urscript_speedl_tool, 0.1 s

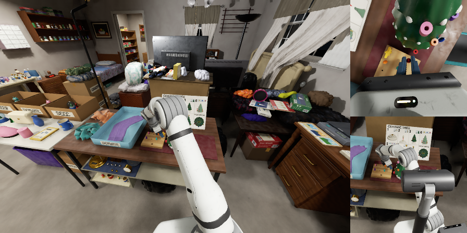R -98 608 634, 32 94 12, 36 -1 -93, 12. Camera 715, 0 57 82, 100 0 0

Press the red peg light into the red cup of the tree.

speedl(in_tool([0.050, 0.054, 0.041, -0.11, -0.02, 0.39]), a=5)
rq_move(254)
